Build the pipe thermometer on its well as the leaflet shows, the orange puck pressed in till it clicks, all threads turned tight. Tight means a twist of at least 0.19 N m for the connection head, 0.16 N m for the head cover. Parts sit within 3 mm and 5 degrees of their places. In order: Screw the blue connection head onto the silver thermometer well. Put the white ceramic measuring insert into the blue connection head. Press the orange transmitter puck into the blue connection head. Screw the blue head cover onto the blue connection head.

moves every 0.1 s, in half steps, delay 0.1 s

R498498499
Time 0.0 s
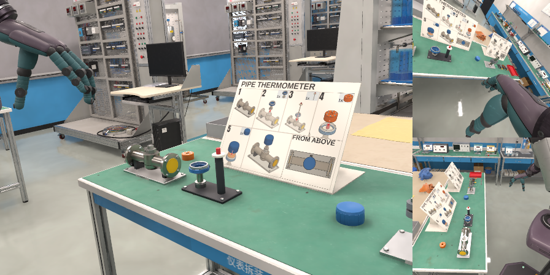C515 R434522410500600500599500514096t515488623i521606624m504606625r487607622l472604602e393420472

hold
Ri501500500r500489501l500498501
Ri502500500m501500500r500458494l502476507
Rm502500500r502436467l506446496
Rm502500500r503447447l507438468
Ri501500500r502475452l504460454
Rl502487464
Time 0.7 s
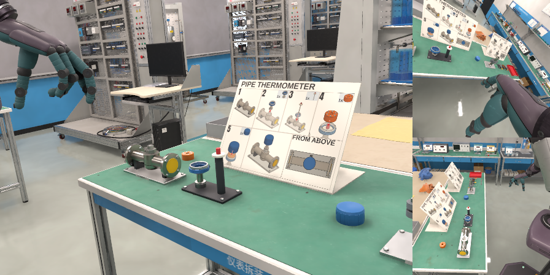C515 R434522410500600500599500514096t515488623i523606624m506606625r490540582l478542588e392420472

hold
Rr500500498
Rl501500498 B503498502
B511491507
Rr500500499l500500498 B521483513
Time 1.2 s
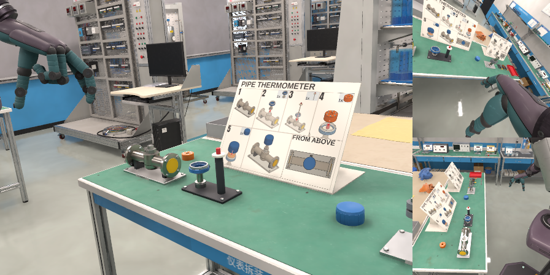C515 R435522410500600500599500515096t515488623i524605624m506606625r490540567l479539563e394420472

Rl500500498 B532474520
B541468525
Rl500500498 B547463529
B550461531
B551461532
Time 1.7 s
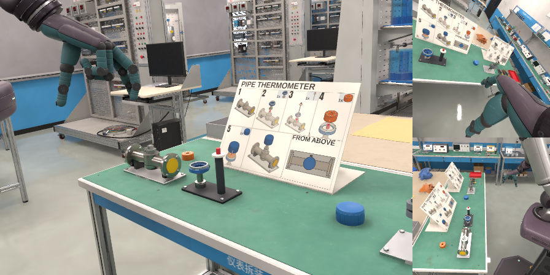C515 R461522407500600500597500523096t515488623i524605624m506606625r490540566l478539560e417420465

B549463531
R497500501 B544466528
B538470524
B529477518
B518485512
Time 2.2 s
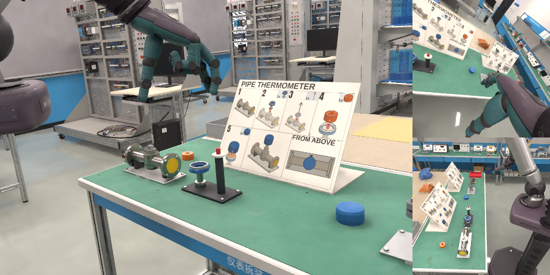C515 R492522406500600500594500533096t515488623i524605624m506606625r490540566l478539559e440419460

B507494505
hold
hold
hold
hold
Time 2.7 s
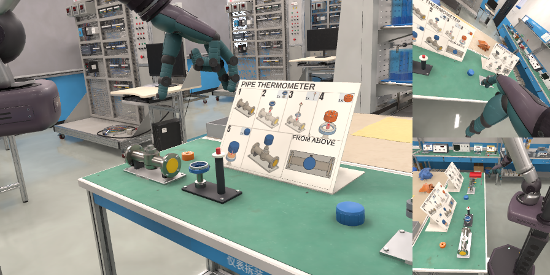C515 R495522407500600500594500534096t515488623i524605624m506606625r490540566l478539559e442420459

hold
hold
hold
hold
R498500499498498499500
R502502501494496499500
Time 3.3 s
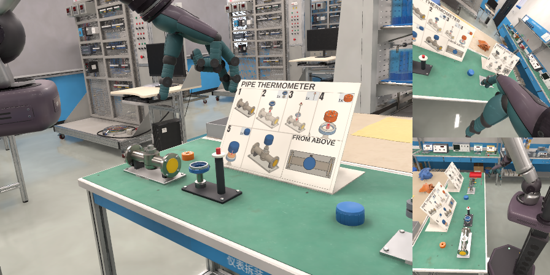C515 R496522407500600500594500534096t515488623i524605624m506606625r490540566l478539559e442420459

R506504501489492498500
R511504505482486496500e489496507
R517506506474480493500e484492507
R523506509466474491500e478490510
R528508512459468491500e476490513
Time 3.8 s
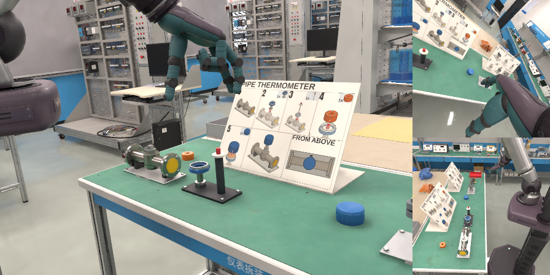C515 R499523407504599487590503543096t515488623i524605624m506606625r490540566l478539559e440419461

R533506515452462490500e472490516
R538502518445458490500e466488517
R540498522439454489500e462486517
R543492526432450489500e457484516
R544486531427448489500e457484513
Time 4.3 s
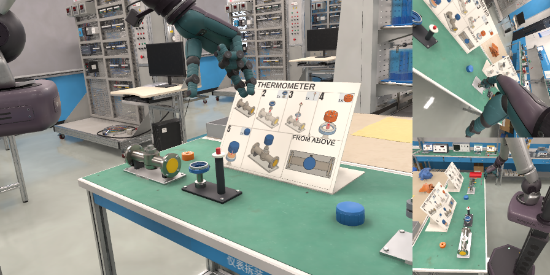C515 R507523410518587454575518564096t515488623i524605624m506606625r490540566l478539559e434417464

R547478534425448489500e456484511
R551470536425454489500e462486505
R555464533429464490500e472488497
R554466526441478490500e486490489
R549472520454494495500
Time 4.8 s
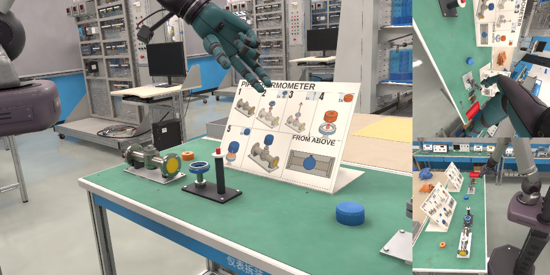C515 R519517416541554427558546567096t515488623i524605624m506606625r490540566l478539559e427414465

R533484515468506502500e508496475
R519496519478512510500e513498475
R499508528486514519500e515500476
R484520542493512531500e517500473
R468528556501508540500e514498469
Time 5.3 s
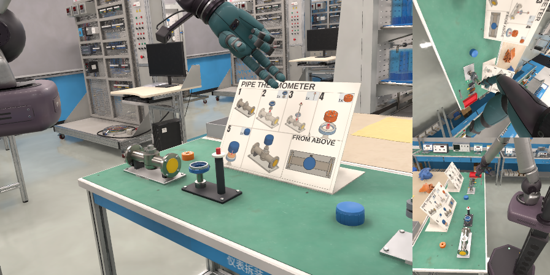C515 R523516420533544416557561555096t515488623i524605624m506606625r490540566l478539559e429413460

R457534575510502548500e514498469
R447534592521496555500e514498466
R441530609528488557500e513498468
R439524624537482558500e511498467
R436514636544474555500e511500467
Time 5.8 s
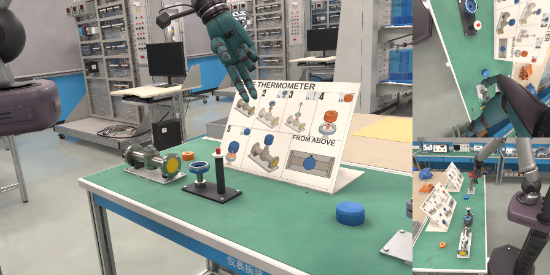C515 R512523438516562424531570564096t515488623i524605624m506606625r490540566l478539559e432413454

R435500645550470552500e510500469
R437486649554464547500
R438472647556462543500
R442460642557460537500
R447450634557460530500
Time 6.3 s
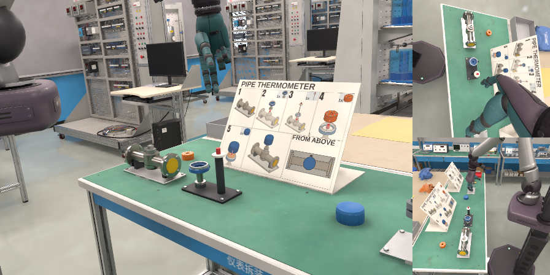C515 R500522469507588453493547588096t515488623i524605624m506606625r490540566l478539559e433413448

R451444623555462524500
R455442608552464518500
R460442593547468515500e503502488
R468446576542472512500e501502491
R474454559534478509500
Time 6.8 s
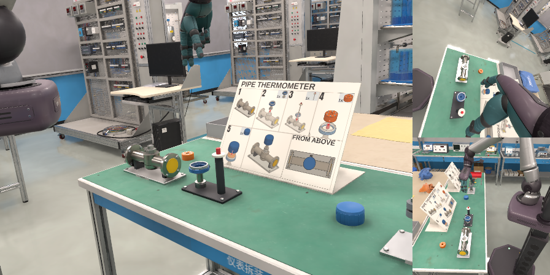C515 R491511492502599487465513593096t515488623i524605624m506606625r490540566l478539559e433412444

R480462544527484505500
R488474528518490504500
R492486514
hold
hold
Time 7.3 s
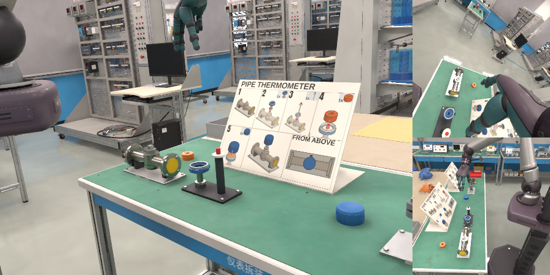C515 R488506499500600500458500591096t515488623i524605624m506606625r490540566l478539559e433413443

R498498499
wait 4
R498498496
R496498495
hold
hold
hold
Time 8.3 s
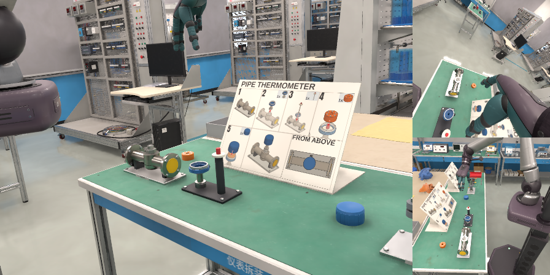C515 R488506499500600500458500591096t515488623i524605624m506606625r490540566l478539559e433413443

hold
R499502497
R499512497e500512500
R499524497e500526500
R497538498e500540500
R497550498e500550500
R498562499e504556500
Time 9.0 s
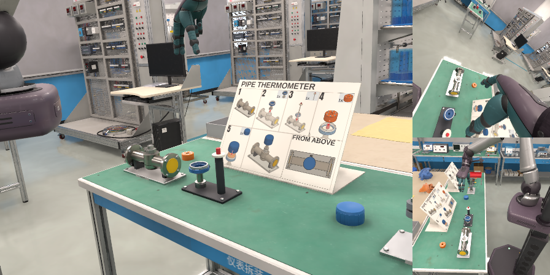C515 R488510499500600500458500591096t515488623i524605624m506606625r490540566l478539559e433418443

R498566499e504558500
R498562499e504558500
R499558497e500556500
R498556496e500556500
R499556497e500556500
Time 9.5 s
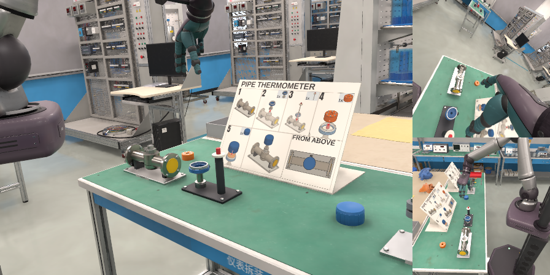C515 R488523499500600500458500591096t515488623i524605624m506606625r490540566l478539559e434429443

R498554499e500556500
R498554499e500556500
R498552499e498556499
R498554499e498556499
R499554497e500556500
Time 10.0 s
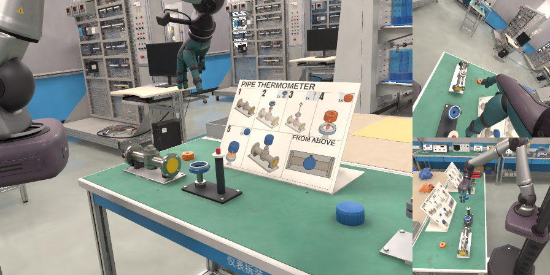C515 R488534499500600500458500591096t515488623i524605624m506606625r490540566l478539559e434440443

R499556497e500556500
R499554497e500556500
R497556498e500556500
R497554498e500556500
R498554499e500556500
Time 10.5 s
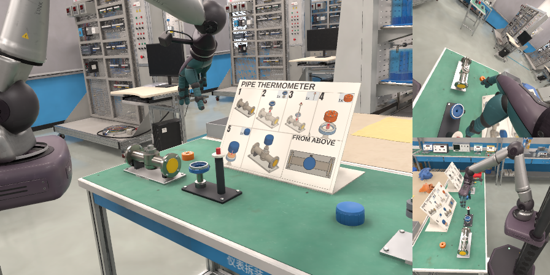C515 R488545499500600500458500591096t515488623i524605624m506606625r490540566l478539559e434451443

R498554499e500556500
R499552497e498556499
R499544497e496554500
R499534497e494544499
Re496528500
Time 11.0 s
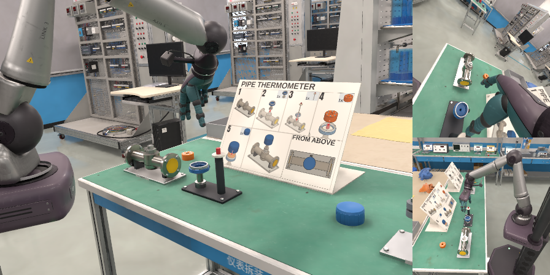C515 R488556499500600500458500591096t515488623i524605624m506606625r490540566l478539559e433462443

hold
hold
hold
R498510499501500498500t500503501i500496501m500496500
R498518499t500512501i500485501m500488500
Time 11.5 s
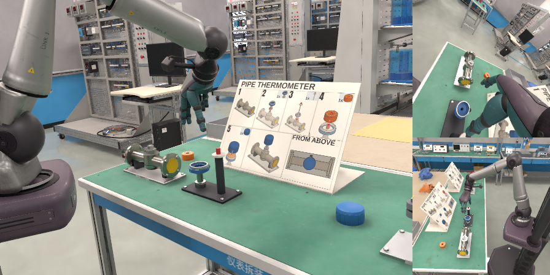C515 R488558499500600500458500591096t515488623i524605625m506606625r490540566l478539559e433464443

R497526498m500488500
R498528499t500512500m500488500
R498530499t500510501i500498500m500495500r500500499
R498532499t500503500m500497500r500500501
R498532499m500499500
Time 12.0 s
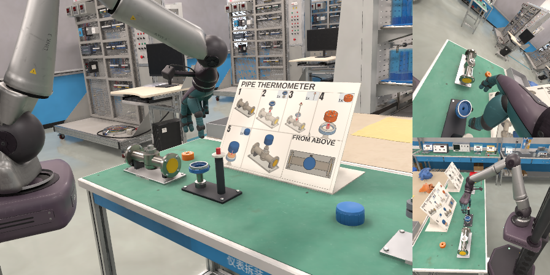C515 R488563499500600500458500591071t515505625i524591626m506591625r490540565l478539559e436465443

R497528498r500500501
R498522499
R499516497
hold
hold
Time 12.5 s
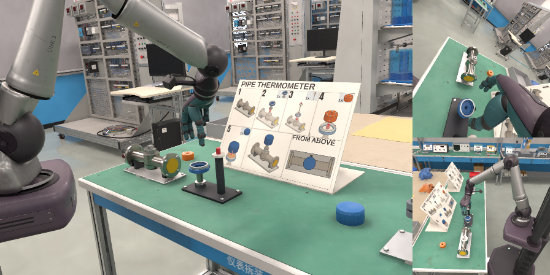C515 R488568499500600500458500591073t515503624i524591626m506591625r490540566l478539559e438466443

hold
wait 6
R498518499
R499538502
R501560503
R501572503
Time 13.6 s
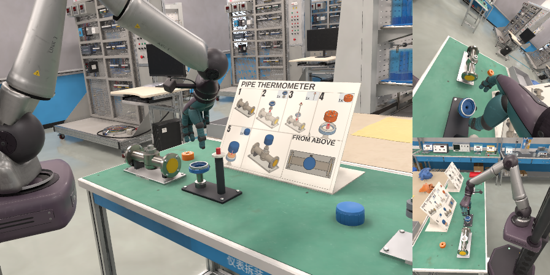C515 R488571499500600500458500591073t515503624i524591626m506591625r490540566l478539559e441468444

R499576502
R499572502
R498558499
R498544499
R499526497
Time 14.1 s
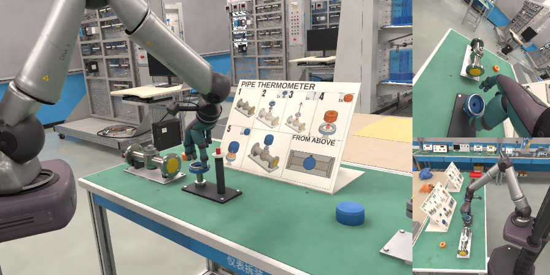C515 R489585500500600500458500591073t515503624i524591626m506591625r490540566l478539559e449473444

hold
hold
R498500499t500506500i500495500m500494500
Rt500512500i500489500m500488500
Rt500512500m500488500
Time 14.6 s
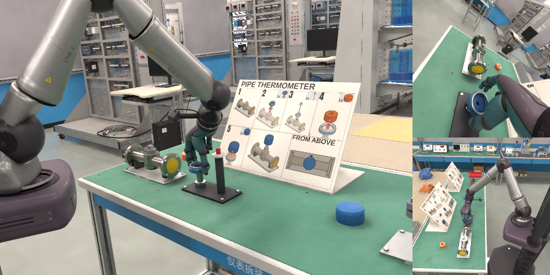C515 R489588500500600500458500591068t515506624i524588626m506588625r490540566l478539559e450474444

Rt500505500i500495500m500498500
Ri500503500m500502500r500500499
Rt500508500i500501500m500499499r500500497l501501498
Rt501514499i499497500m500494499
Rr500500497l501501497
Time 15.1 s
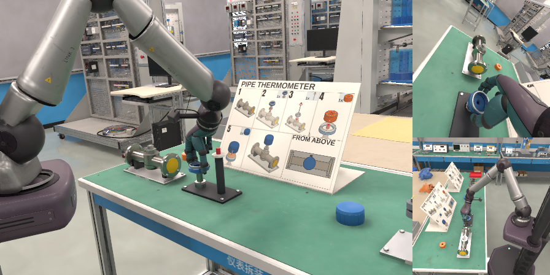C515 R489588500500600500458500591055t515513625i524583626m506582625r490540565l479539558e450474444

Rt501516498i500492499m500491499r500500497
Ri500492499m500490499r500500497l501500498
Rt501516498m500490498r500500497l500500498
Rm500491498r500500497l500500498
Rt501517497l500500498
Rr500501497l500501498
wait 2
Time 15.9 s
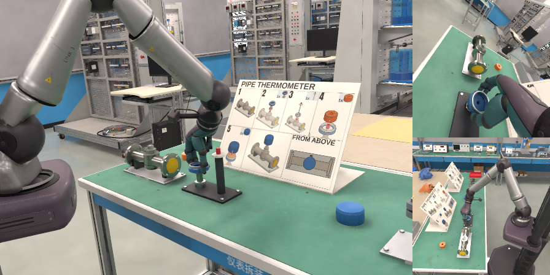C515 R489588500500600500458500591052t515513624i524580625m506580625r490540558l478541553e450474444

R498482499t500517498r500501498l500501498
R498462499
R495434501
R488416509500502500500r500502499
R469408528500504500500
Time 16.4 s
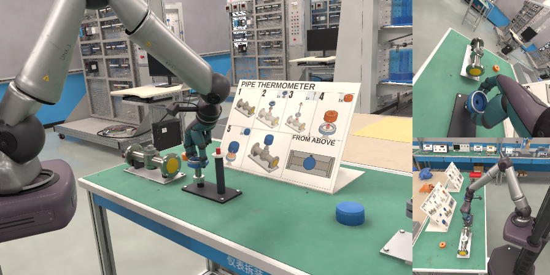C515 R488580500500600500459500591052t515514624i524581625m506580625r490542556l478542551e445470444

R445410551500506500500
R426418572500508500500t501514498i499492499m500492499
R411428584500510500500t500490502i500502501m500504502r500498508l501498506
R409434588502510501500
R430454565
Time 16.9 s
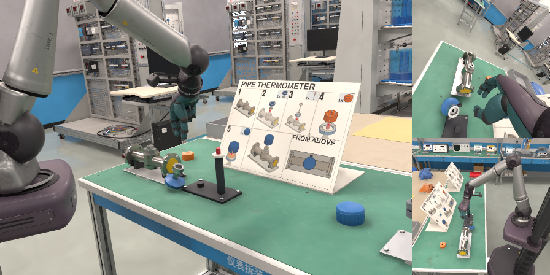C515 R475564514501600500464500593038t515522624i523575626m506575625r490541561l479540555e430463446

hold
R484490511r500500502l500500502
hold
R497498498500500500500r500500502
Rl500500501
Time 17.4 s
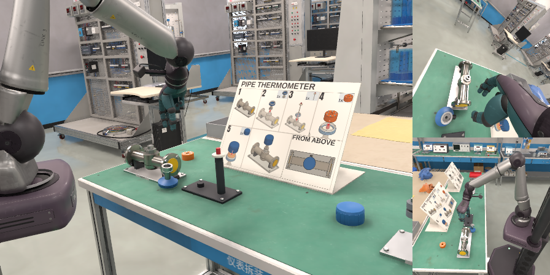C515 R470561519500600500465500594044t515517625i523576626m506576626r490541565l479540558e426461446

Rr500499501
Rt500499500i500501500m500501500
R499502495500506504500t500497500i500503500m500503500l500499501
R500504488497516510500
R501510482495528520500
R503516476493538526500
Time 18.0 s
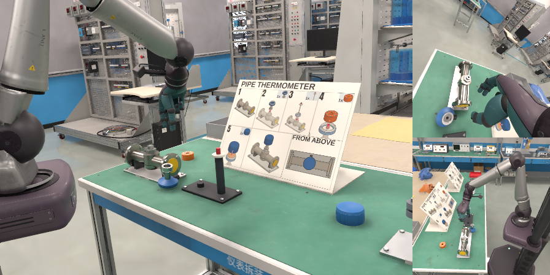C515 R470562518497600499469500595049t515515625i523579626m506579626r490540566l478539560e427461446

R504522470494548534500
R505526461496558542500
R506530455499566548500
R507534450504572551500
R505536449508574552500
